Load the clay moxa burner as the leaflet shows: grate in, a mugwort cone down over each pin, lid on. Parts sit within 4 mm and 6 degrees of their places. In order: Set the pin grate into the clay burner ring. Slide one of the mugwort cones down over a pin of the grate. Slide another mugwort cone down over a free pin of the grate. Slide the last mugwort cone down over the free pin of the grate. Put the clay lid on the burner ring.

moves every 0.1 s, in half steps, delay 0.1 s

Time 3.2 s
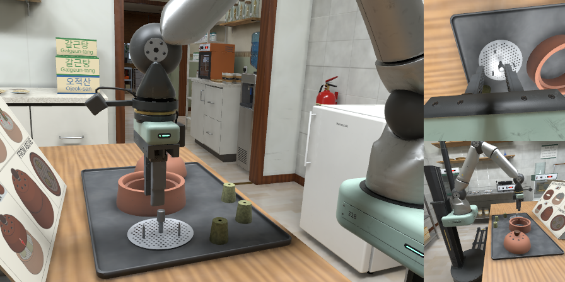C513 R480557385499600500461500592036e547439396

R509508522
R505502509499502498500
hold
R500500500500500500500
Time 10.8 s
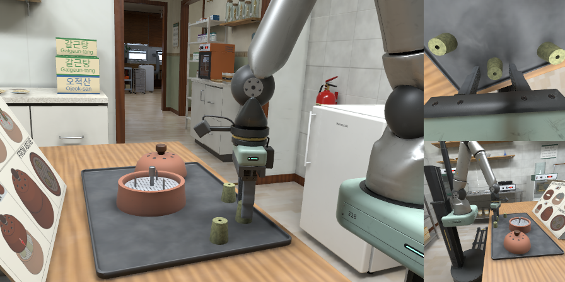C513 R519570407500600500495500600052e560431405

hold
R500500500500500500473
R500500500
hold
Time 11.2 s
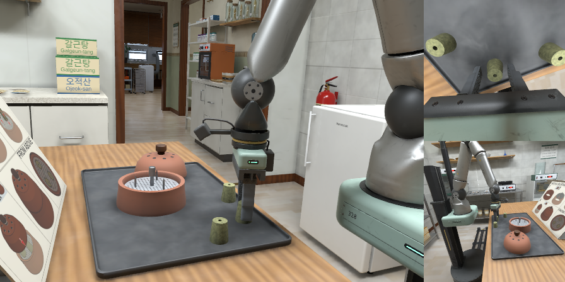C513 R519571407500600500495500600031e559431405

hold
hold
R500492500
R500480500
R489470504
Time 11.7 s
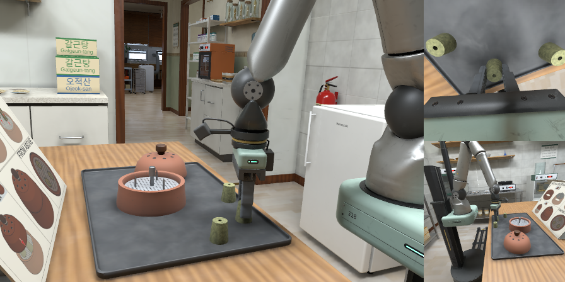C513 R519570407500600500495500600027e560431405

R471466509
R450462514500502500500
R427460520
R413462524
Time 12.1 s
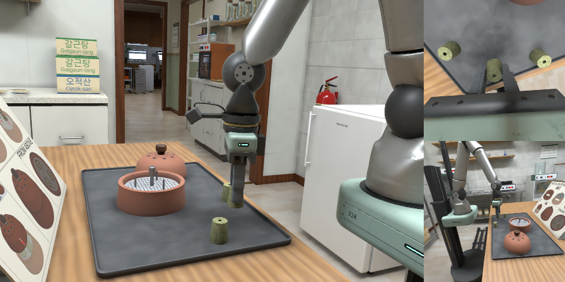C513 R513563408500600500496500600027e564429406

R409466525500502500500
R408470526
R408474526
R419480522501502502500
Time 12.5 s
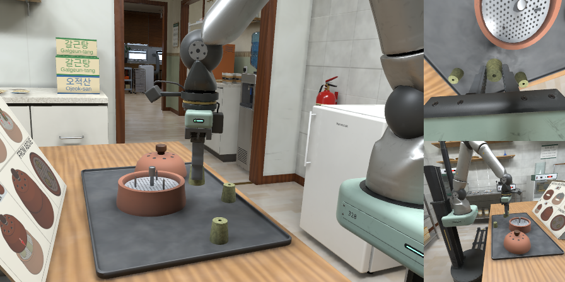C513 R493555414500600500497500600027e556432407

R439488518
R463494510
R484498503500500500500
hold
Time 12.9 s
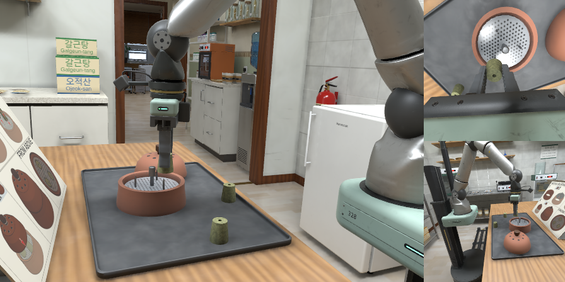C513 R479552418500600500498500600027e549436408

hold
R501502502
R501510502
R503520501
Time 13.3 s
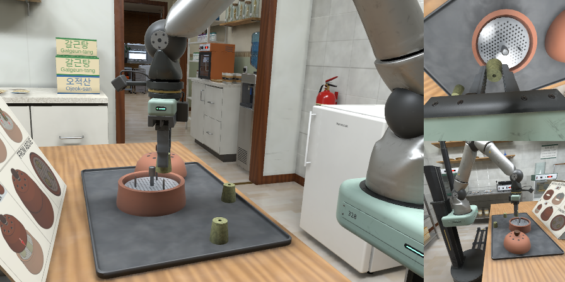C513 R479552418500600500498500600027e548437408

R502524499
R500524500
R500526500
R500526500
